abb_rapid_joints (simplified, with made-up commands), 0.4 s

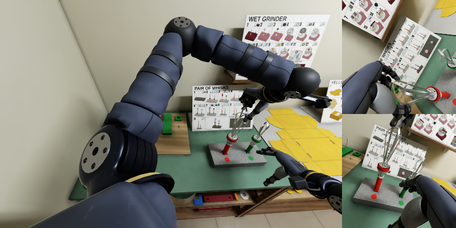R joints 61 21 -74 94 -117 43 -159, 522 111 189, -8 36 -93, 62 75 23, 96, tips 15 -12 123, 21 106 124, 4 106 125, -13 107 122, -28 104 102. L joints 122 38 -121 103 79 -96 97, 540 273 336, -18 19 -97, -72 -70 0, 38, tips 15 -11 124, 15 -82 125, 6 -45 63, -10 -42 56, -22 -42 51. Torso joints 741. Base. Head 61 42. Camera 91 74 680, 36 65 -67, 88 -48 0
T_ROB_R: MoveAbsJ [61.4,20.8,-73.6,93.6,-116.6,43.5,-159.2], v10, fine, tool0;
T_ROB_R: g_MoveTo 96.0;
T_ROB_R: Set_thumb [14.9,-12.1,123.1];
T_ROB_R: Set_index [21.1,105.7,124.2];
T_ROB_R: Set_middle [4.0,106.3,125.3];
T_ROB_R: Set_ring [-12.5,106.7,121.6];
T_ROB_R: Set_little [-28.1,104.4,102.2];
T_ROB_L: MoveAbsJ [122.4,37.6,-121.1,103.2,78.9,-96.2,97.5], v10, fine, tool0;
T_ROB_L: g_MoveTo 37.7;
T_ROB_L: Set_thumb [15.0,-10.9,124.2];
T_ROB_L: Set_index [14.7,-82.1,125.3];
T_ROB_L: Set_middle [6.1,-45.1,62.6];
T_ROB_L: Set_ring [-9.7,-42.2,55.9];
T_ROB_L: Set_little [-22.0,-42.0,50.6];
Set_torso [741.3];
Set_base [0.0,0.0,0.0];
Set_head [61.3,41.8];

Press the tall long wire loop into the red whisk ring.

T_ROB_R: Set_thumb [14.9,-12.0,123.1];
T_ROB_L: MoveAbsJ [122.1,37.4,-121.1,103.1,79.0,-96.4,98.1], v10, fine, tool0;
T_ROB_L: g_MoveTo 22.4;
T_ROB_L: Set_thumb [15.5,-22.9,123.3];
T_ROB_L: Set_index [15.7,-70.4,124.4];
T_ROB_L: Set_middle [6.1,-44.3,63.3];
T_ROB_L: Set_ring [-9.8,-42.4,55.8];
T_ROB_L: Set_little [-21.6,-41.5,50.9];
